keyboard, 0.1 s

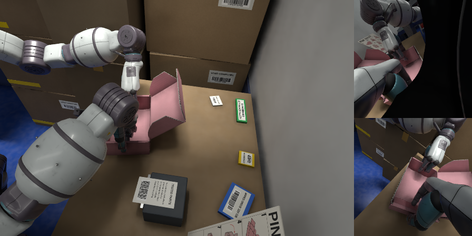R -142 619 443, -3 97 -23, 10 23 97, 14, tips 22 33 152, 23 82 154, 8 54 90. L -153 632 649, 0 100 -3, -14 3 99, 2, tips 23 -36 154, 26 -61 154, 9 -56 79. Base. Camera 1415, 4 74 67, 100 -5 0

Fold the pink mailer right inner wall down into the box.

R> f1 s1 i2 x3 L> x2
